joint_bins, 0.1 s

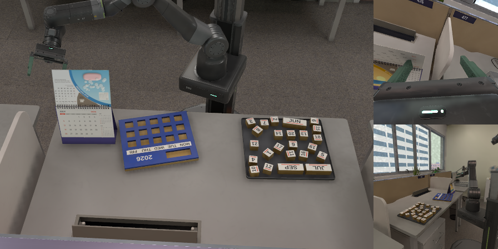R joints 52 52 39 69 73 73, 648 -471 297, 88 32 -35, 44 -83 35, 110. Torso joints 411. Base. Camera 1607 509 1448, -61 -25 -75, -39 92 1

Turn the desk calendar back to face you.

123 132 120 126 127 131 255 128 128 128 128
